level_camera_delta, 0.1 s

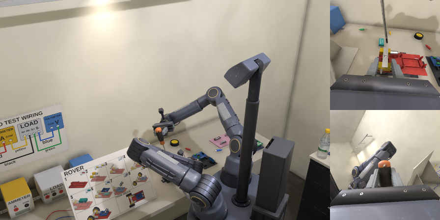R -42 936 1499, -21 -21 -95, -96 22 16, 32. L 24 1130 1460, -50 50 71, 82 0 58, 34. Base. Camera 1232, -1 47 88, 100 1 0

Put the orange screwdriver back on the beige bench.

R485505505502515491468 L500500500 B500500500
